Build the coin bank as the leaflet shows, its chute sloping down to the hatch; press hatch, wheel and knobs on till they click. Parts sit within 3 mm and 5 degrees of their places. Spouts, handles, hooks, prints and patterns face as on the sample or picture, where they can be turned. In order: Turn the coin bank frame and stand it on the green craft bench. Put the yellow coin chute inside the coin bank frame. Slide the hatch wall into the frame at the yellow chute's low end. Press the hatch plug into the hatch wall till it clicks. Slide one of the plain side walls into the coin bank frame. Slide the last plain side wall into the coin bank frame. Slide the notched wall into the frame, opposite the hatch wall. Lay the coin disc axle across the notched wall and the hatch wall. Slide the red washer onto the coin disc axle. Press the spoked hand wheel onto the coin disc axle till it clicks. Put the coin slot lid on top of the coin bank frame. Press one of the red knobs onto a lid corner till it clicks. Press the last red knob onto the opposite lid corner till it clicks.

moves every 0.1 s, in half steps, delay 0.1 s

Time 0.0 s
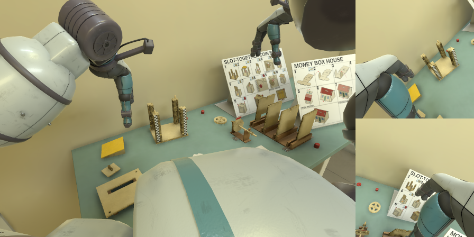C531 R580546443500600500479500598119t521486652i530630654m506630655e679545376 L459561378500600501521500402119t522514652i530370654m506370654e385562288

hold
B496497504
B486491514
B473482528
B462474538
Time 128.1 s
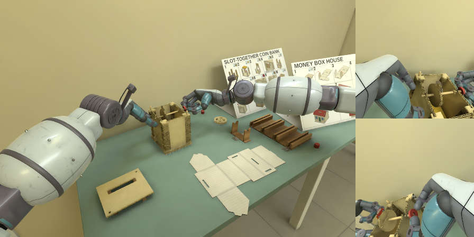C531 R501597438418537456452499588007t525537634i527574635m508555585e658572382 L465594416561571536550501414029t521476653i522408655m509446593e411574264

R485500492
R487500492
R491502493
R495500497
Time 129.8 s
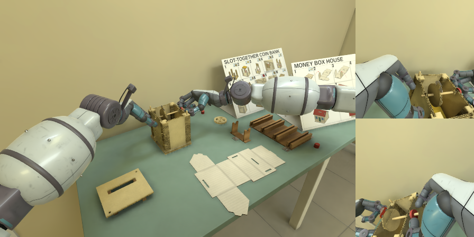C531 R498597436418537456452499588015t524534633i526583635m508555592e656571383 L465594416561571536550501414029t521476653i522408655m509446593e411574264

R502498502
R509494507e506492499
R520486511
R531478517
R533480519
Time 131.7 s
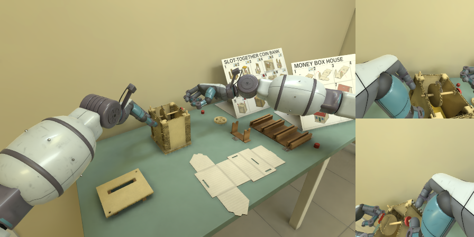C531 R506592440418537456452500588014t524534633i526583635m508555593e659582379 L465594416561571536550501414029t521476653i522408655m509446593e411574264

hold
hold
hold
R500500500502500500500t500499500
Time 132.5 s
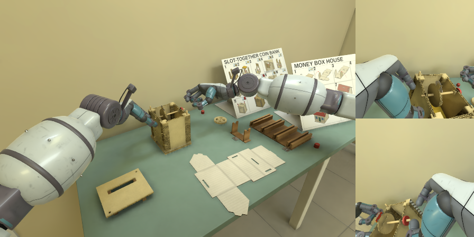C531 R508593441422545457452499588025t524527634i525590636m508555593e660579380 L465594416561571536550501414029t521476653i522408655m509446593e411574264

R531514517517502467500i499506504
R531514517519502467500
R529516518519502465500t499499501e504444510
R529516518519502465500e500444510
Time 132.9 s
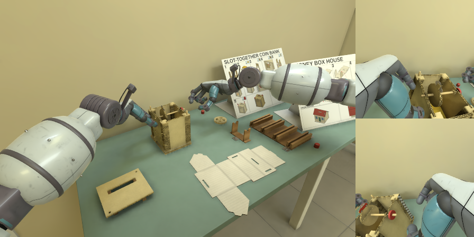C531 R515597445434567466454500589034t523521638i524596640m508555593e662567382 L465594416561571536550501414029t521476653i522408655m509446593e411574264

R529514518519500465500t500500501e497450509
R529518516517500465500t501500500
R527516516517502465500
R527516516519502465500
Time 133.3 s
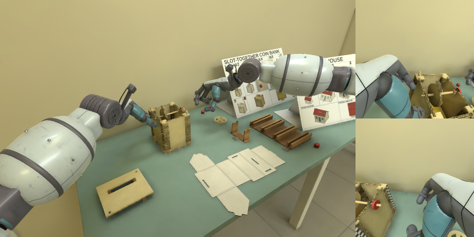C531 R522602449453585476454500589034t524521638i524596640m508555593e661559383 L465594416561571536550501414029t521476653i522408655m509446593e411574264

R527516516519500465500
R527518516519500465500
R527520516519502465500e479466509
R527520516519502465500
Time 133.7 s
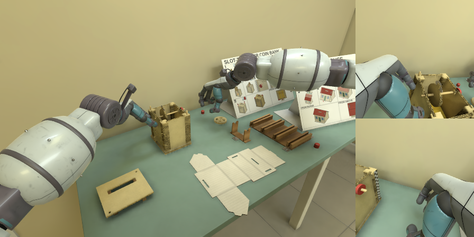C531 R529606453476596488455500589034t524521638i524596640m508555593e658553385 L465594416561571536550501414029t521476653i522408655m509446593e411574264

R527518516517502465500
R527520514517500465500
R527520514519500465500
R527522514519500465500
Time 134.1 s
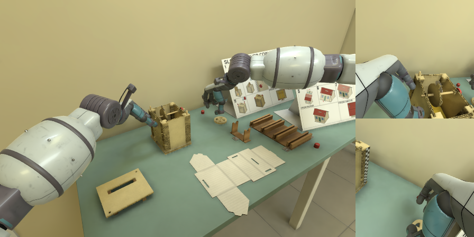C531 R536610457501600500456500590034t524521638i524596640m508555593e653548386 L465594416561571536550501414029t521476653i522408655m509446593e411574264

R525522516517502465500e471480507
R525522516517502467500e469480507
R525522514519502467500
R524522512517500467500
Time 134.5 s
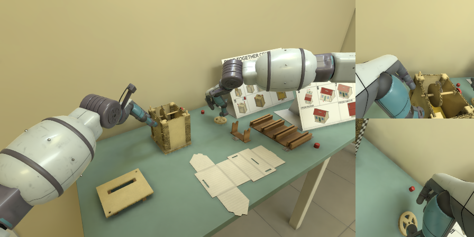C531 R542615461525596513457499590034t524521638i524596640m508555593e647545388 L465594416561571536550501414029t521476653i522408655m509446593e411574264

R518516509512500476500
R511510508508500485500
R505504503505500491500
R502502500
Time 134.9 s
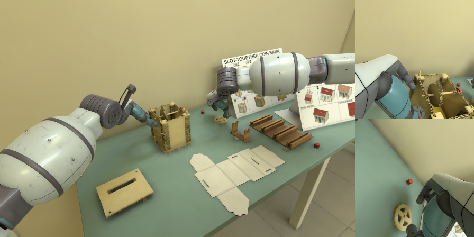C531 R546617463537591519457499590034t524521638i524596640m508555593e644545389 L465594416561571536550501414029t521476653i522408655m509446593e411574264

hold
hold
R500510500
R498522498
R498532498498500500500
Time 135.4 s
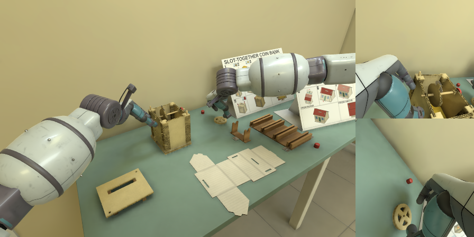C531 R546617462538591519457499590034t524521638i524596640m508555593e644545389 L465594416561571536550501414029t521476653i522408655m509446593e411574264

R498534498e496510501
R500530500e498506500
R500520500
R500510500
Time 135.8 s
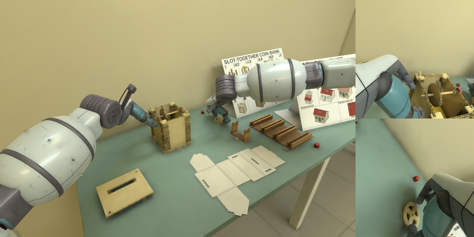C531 R545625462538591518457500590034t524521638i524596640m508555593e642548389 L465594416561571536550501414029t521476653i522408655m509446593e411574264

hold
hold
Ri500499500
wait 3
Rt500502500i500498500
Rt500504499i500496499m500500497
Ri500495499m500499496
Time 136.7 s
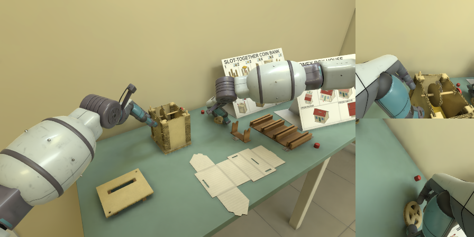C531 R545625462538591518457500590033t523521638i523595640m508555592e642548389 L465594416561571536550501414029t521476653i522408655m509446593e411574264

hold
Rm500500496
Rt501503500m500500496
hold
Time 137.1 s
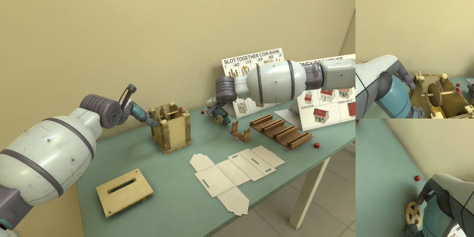C531 R545625462538591518457500590032t523522637i524594639m509554587e642548389 L465594416561571536550501414029t521476653i522408655m509446593e411574264

R500502500m500500498
R500494500m500501500
R498486498498500502500m500500501
R491478495494498511500t501504499m500500502
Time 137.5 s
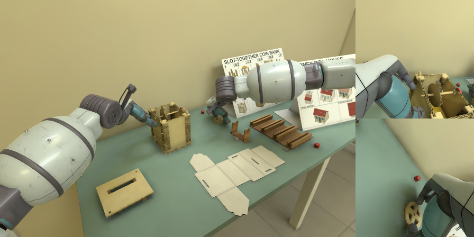C531 R545624462537591518457500590031t523522638i524593639m509554586e643548389 L465594416561571536550501414029t521476653i522408655m509446593e411574264

R482472491489498520500m500500501
R477472485484500529500t501505499i501496499
R473474484483500533500t500506499i501495499m500500499e531504493
R471476484481498535500i501494498e531504493
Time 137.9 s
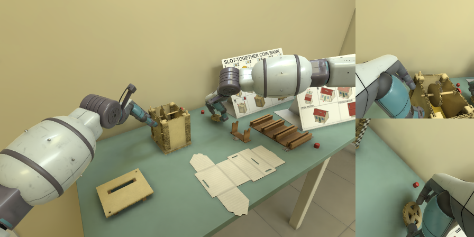C531 R540619459519598509456501590031t524523638i524594639m508554586e648548388 L465594416561571536550501414029t521476653i522408655m509446593e411574264

R469474485481498535500t500507498m500500499
R471476482481498535500i501493498m500500499
R473476484481498535500t501508498i501492498m500500498
R471478482480498536500t500509498
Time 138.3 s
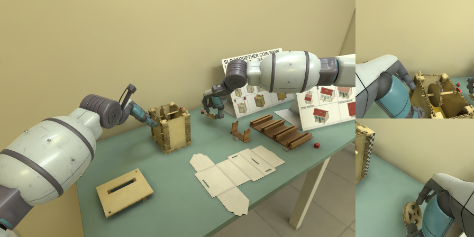C531 R532614455495600496454501589031t524523638i524594639m509554585e654551386 L465594416561571536550501414029t521476653i522408655m509446593e411574264

R471478484480500536500i501491497
R471478484481500535500e521520493
R471478482481498535500t501511498i502489497m500501498e519520493
R471480482481498535500e515524493
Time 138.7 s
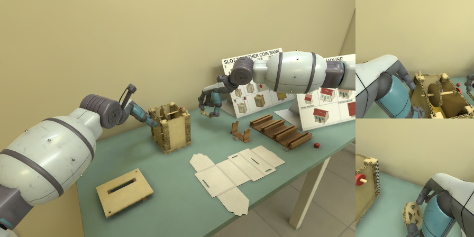C531 R525608450470594483453501588031t524523638i524594639m509555583e658555385 L465594416561571536550501414029t521476653i522408655m509446593e411574264

R471482482481498535500t501512497i502488497
R471480482481498535500
R471482482480498536500t501513496i502487496m500500498
R469482483480498536500
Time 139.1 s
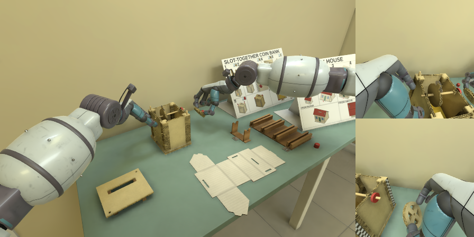C531 R518604446448580470452501588031t524523638i524594639m509555582e660562383 L465594416561571536550501414029t521476653i522408655m509446593e411574264

R469482483481498535500t501515496i502486496
R467482483481500535500
R468484481481500535500i502485495m500500499e496548490
R468486481481498535500e494552489
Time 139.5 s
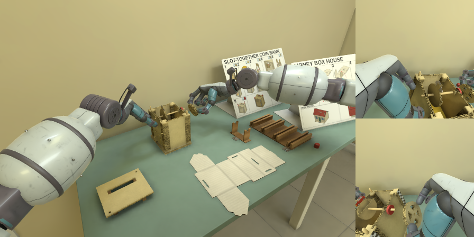C531 R510599442431560460451501587031t524523638i524594639m509555580e660572382 L465594416561571536550501414029t521476653i522408655m509446593e411574264

R471486482483498531500
R478490487486498525500
R487492492492500515500
R493498497497500509500
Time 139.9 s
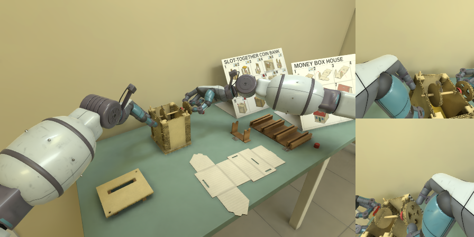C531 R505596439422544455450500586031t524523638i524594639m509555579e658581380 L465594416561571536550501414029t521476653i522408655m509446593e411574264

hold
hold
hold
R500502498498502502500 L502500502
